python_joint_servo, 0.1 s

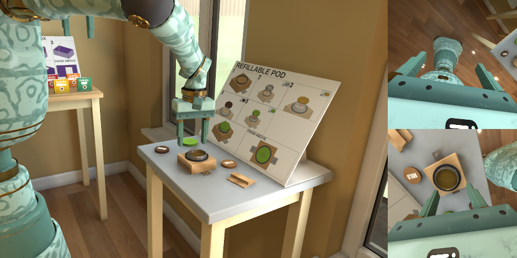R joints 85 95 -112 108 100 -70 -15, 291 -514 74, 0 0 -100, -77 64 0, 60. L joints 121 12 -98 107 -95 98 -119, 348 -7 339, 0 0 -100, 0 -100 0, 110. Torso joints 402. Base. Camera -412 -922 403, 82 47 -34, 51 -86 3
right.servo_j([1.478, 1.651, -1.955, 1.887, 1.739, -1.230, -0.257])
right.gripper.move(0.060)
left.servo_j([2.110, 0.218, -1.704, 1.868, -1.661, 1.706, -2.075])
left.gripper.move(0.110)
torso.move(0.402)
base.move(0.000, 0.000, 0.000)

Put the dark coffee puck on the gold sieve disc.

right.servo_j([1.458, 1.586, -1.927, 2.000, 1.688, -1.275, -0.049])
